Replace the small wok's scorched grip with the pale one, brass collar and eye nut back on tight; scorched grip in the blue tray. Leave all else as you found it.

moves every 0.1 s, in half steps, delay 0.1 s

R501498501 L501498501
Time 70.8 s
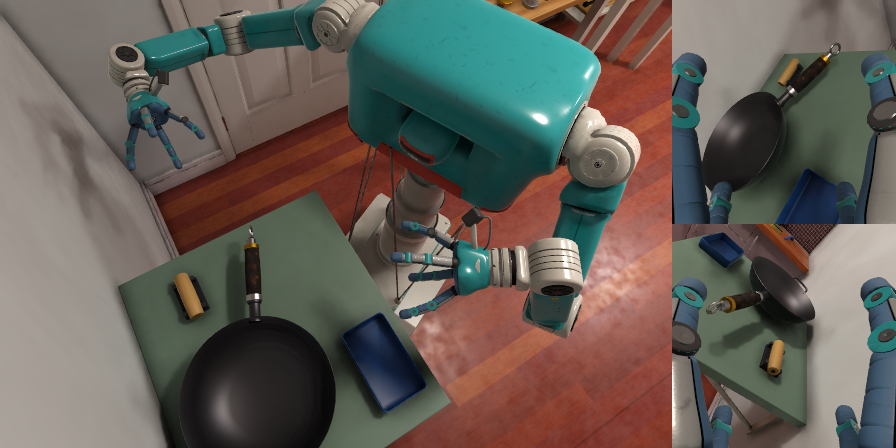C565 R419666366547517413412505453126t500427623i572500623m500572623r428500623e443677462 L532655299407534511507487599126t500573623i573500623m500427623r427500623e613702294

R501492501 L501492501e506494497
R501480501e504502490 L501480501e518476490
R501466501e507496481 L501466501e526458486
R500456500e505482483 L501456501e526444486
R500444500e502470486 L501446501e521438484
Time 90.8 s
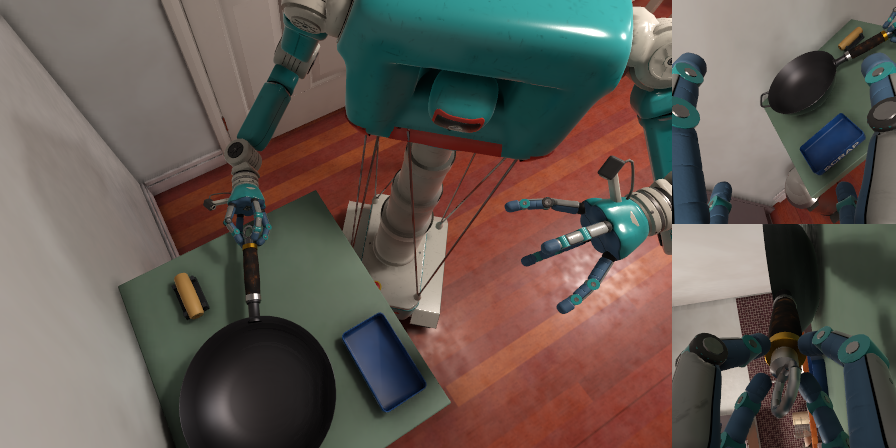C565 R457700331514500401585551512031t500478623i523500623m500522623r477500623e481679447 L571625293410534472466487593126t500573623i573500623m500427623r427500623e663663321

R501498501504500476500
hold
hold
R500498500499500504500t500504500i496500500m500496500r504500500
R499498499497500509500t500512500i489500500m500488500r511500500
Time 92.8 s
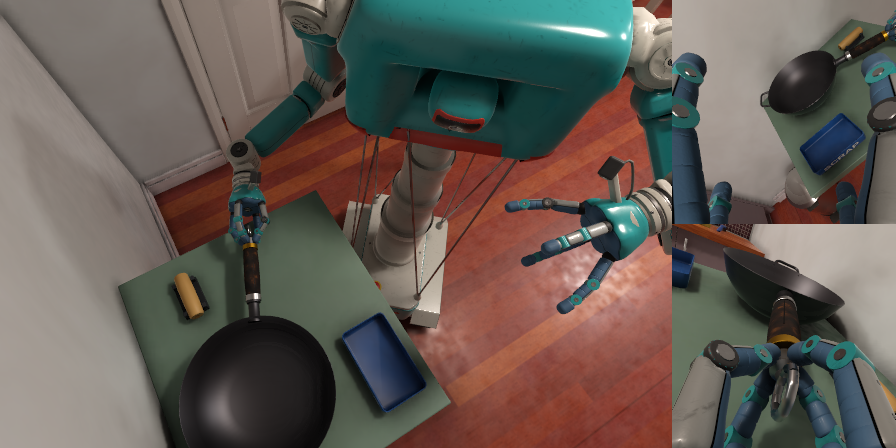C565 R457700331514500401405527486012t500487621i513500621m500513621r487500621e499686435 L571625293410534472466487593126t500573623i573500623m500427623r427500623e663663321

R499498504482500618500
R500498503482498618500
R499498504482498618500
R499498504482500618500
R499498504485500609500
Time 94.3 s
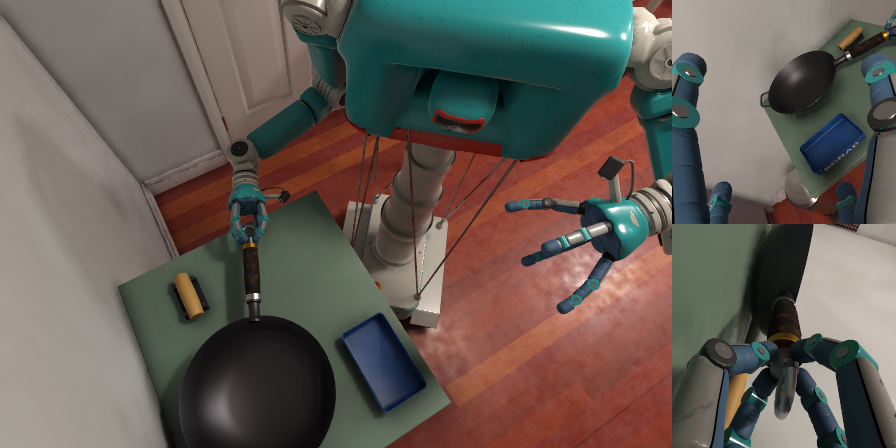C565 R457700332514500401437423491018t500484622i516500622m500516622r485500621e504687431 L571625293410534472466487593126t500573623i573500623m500427623r427500623e663663321

R500496500517500389500t500494500i505500500m500506500r494500501
R500496500516500386500t500494501i505500501m500505501
R501498501516500386500t500496501m500504501r495500501
R501498501516500386500m500503501r497500501
R500498500516500386500
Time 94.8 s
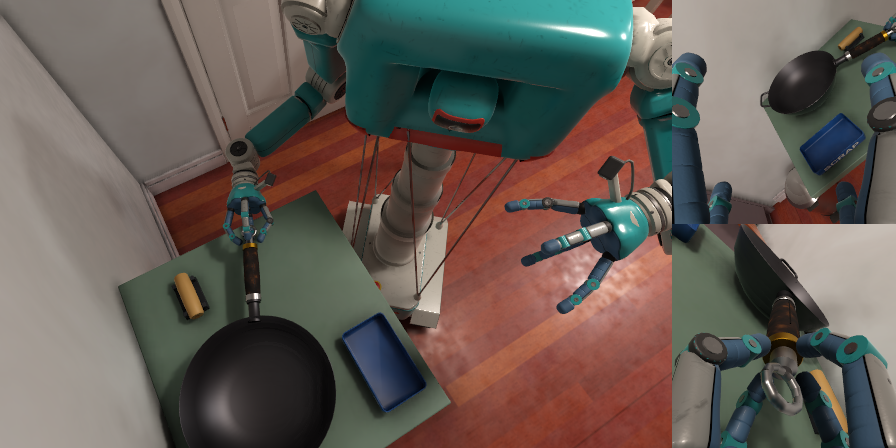C565 R457700332514500401401507486030t500478623i521500623m500521623r479500622e501687434 L571625293410534472466487593126t500573623i573500623m500427623r427500623e663663321

R499498501516500386500i501500500
R499498501518500385500
R500498500516500386500
R501498501516500386500
R501498501516500386500
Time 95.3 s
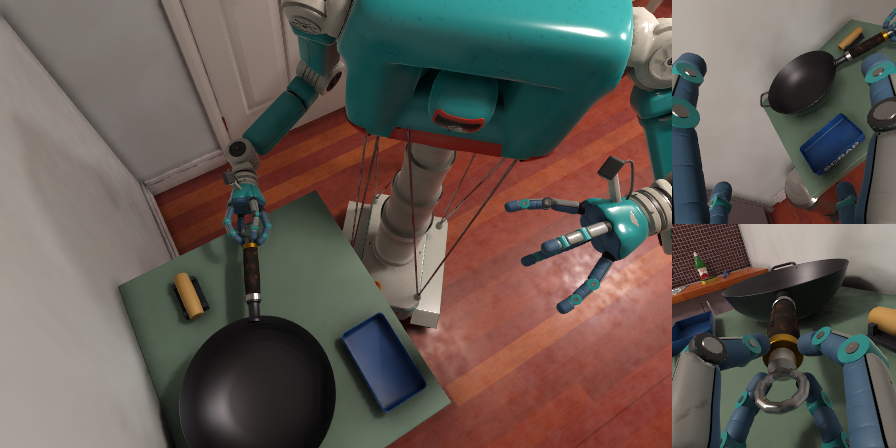C565 R457700331515499401458590493032t500478623i522500623m500522623r478500623e495685439 L571625293410534472466487593126t500573623i573500623m500427623r427500623e663663321

R500496500518500388500
R500498500518500388500
R499498501516500386500
R500498503518500385500
R501498501516500386500e453480521
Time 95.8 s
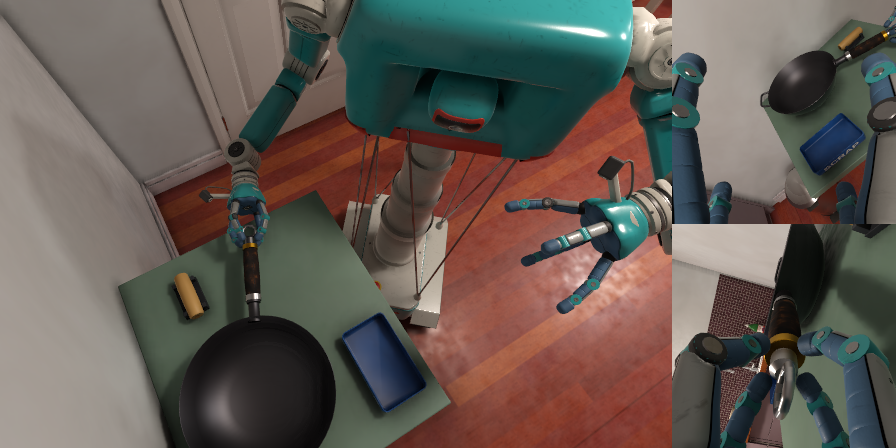C565 R457700332514499401558581508032t500478623i522500623m500523623r478500623e486682444 L571625293410534472466487593126t500573623i573500623m500427623r427500623e663663321

R500498500517500395500
R499498501511500433500
R500496500504500476500
hold
hold
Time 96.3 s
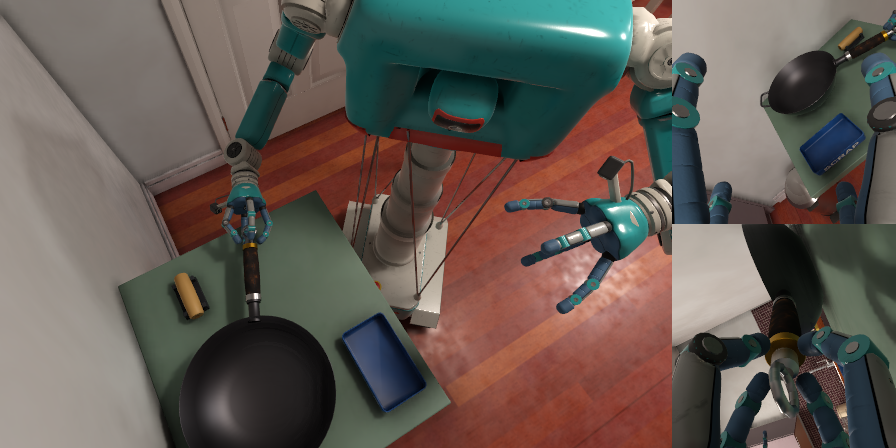C565 R457700332514500401594532514032t500478623i522500623m500523623r478500623e477678448 L571625293410534472466487593126t500573623i573500623m500427623r427500623e663663321

R500498500499500504500t500504500i496500500m500496500r504500500
R501498501499502510500t500511500i489500500m500488500r511500500
R503498500499502516500t500511500i489500500r512500500
R503498500497500527500t500503499i494500498m500494498r506500498
R501496499489500561500t500512493i482500490m500482489r518500489
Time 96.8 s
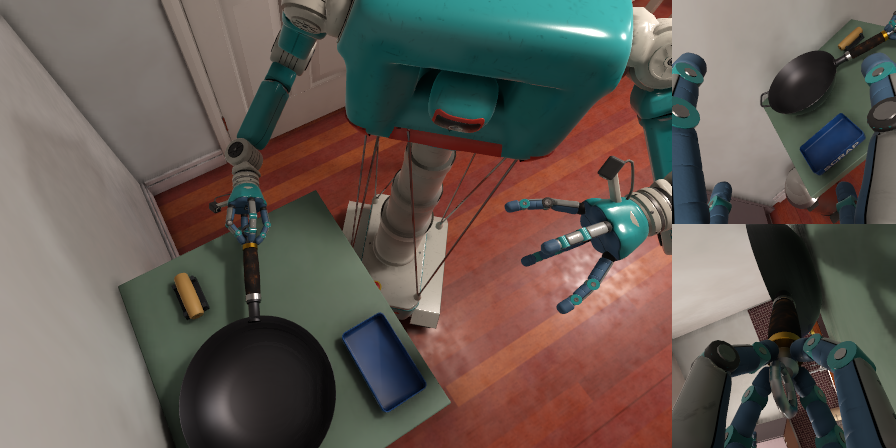C565 R457700331514500401591541512016t500486624i515500624m500515624r486500624e479678448 L571625293410534472466487593126t500573623i573500623m500427623r427500623e663663321

R501498499486500597500t500519487i473500481m500473480r527500480
R500498500484500614500t500523484i468500475m500469476r531500476
R500498503484498617500t500525482i466500472m500467473r533500473
R500498503484500617500t500525482i466500471m500466472r533500472
R500498503482500618500
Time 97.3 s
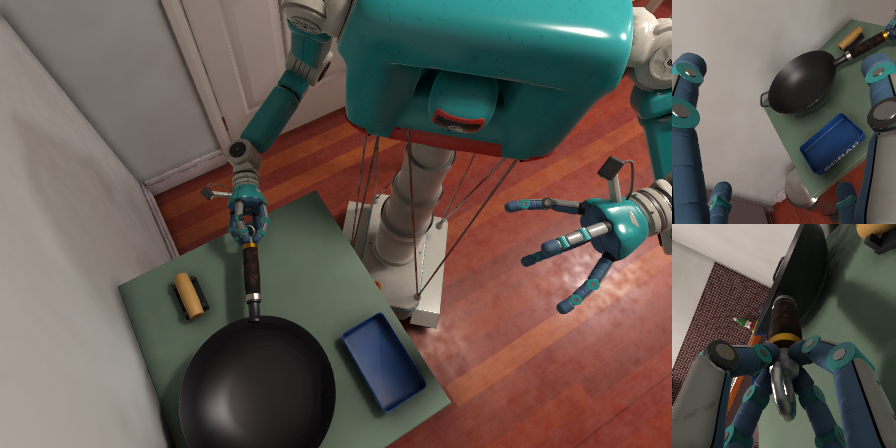C565 R457700331514500401512599501012t500487622i513500622m500513622r488500621e490683442 L571625293410534472466487593126t500573623i573500623m500427623r427500623e663663321

R500498503484500617500i466500471
R497498503482500618500
R497496503482500618500
R500496503482500618500
R500496503484500617500
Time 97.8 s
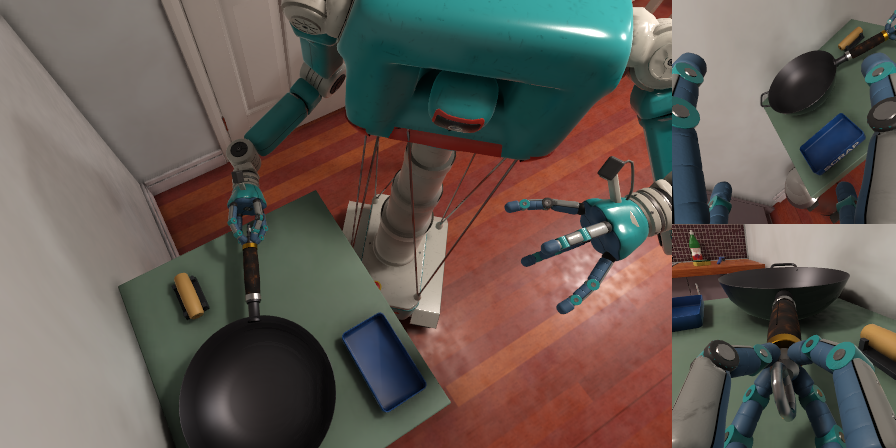C565 R457700331514500401425565489012t500487622i513500622m500513622r488500621e497685437 L571625293410534472466487593126t500573623i573500623m500427623r427500623e663663321

R500496503484498617500
R500496503482498618500
R500496503482500618500
R500496503482500618500
R500496503482500618500
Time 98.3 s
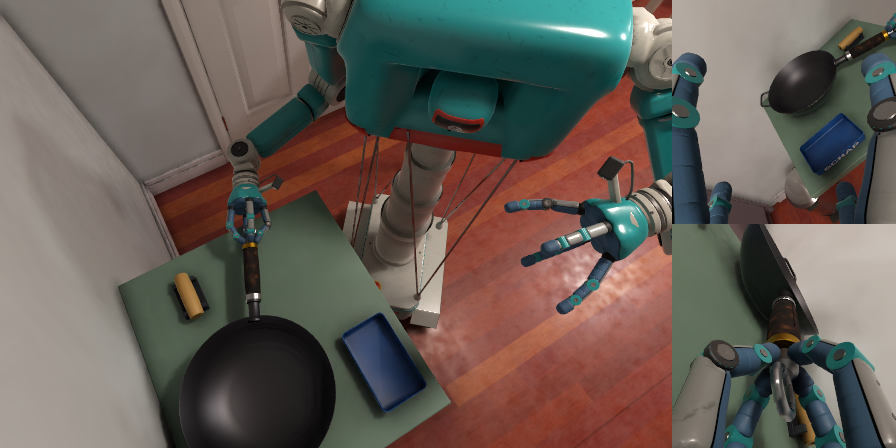C565 R457700331514500401413453488012t500487622i513500622m500512622r488500621e503687432 L571625293410534472466487593126t500573623i573500623m500427623r427500623e663663321

R499498501482500618500
R500498503485500609500
R500498503491500568500
R500498503495500526500
hold
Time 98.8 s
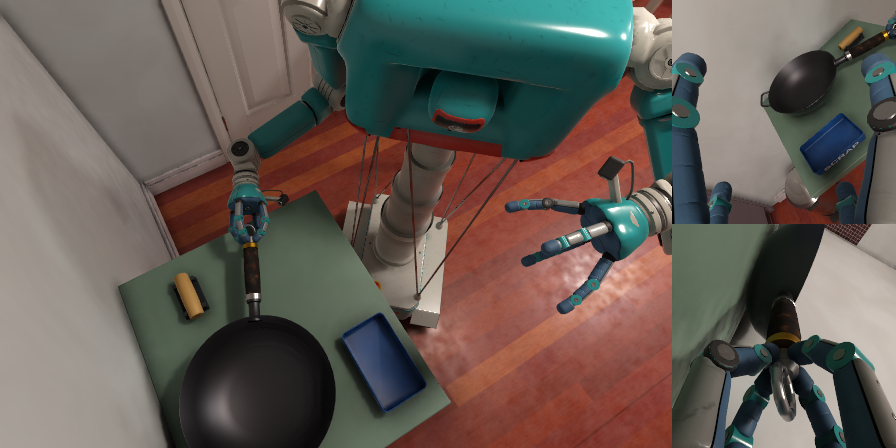C565 R457700331514499401468405496012t500487622i513500622m500513622r488500621e506688429 L571625293410534472466487593126t500573623i573500623m500427623r427500623e663663321

hold
R500498503501498496500t500520487i472499480m500473481r527499481
R499498504503498491500t500507497i489500495m500490495r510500495
R499498504505500474500t500499500i501500500m500501500r499500500
R499498504507500452500t500498500i502500500m500502500r498500500
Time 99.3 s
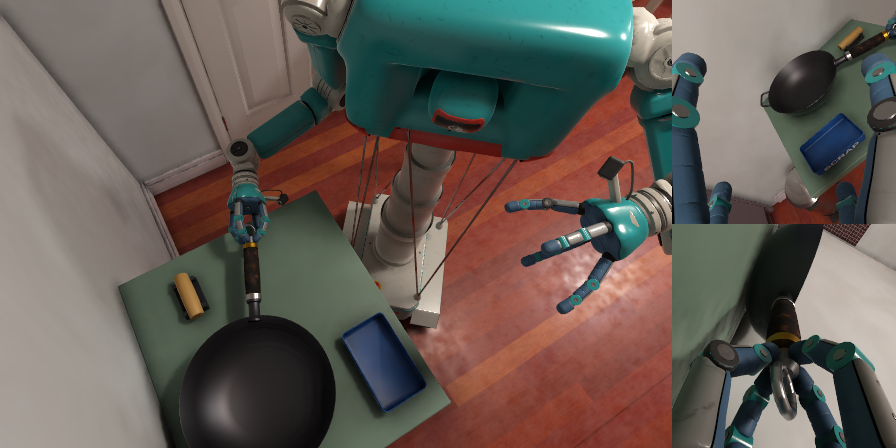C565 R457700332514500401459409494015t500486622i514500623m500514622r487500622e505688430 L571625293410534472466487593126t500573623i573500623m500427623r427500623e663663321

R500496503510500422500t500497499i503500499m500503499r497500499
R500496503514500398500t500496499i503500499m500503499r497500499
R501498501518500388500t500494500i506500500m500507500r493500500
R500498500516500386500t500494501m500506501r492500501
R500498500516500386500t500496501i504500501r495500501
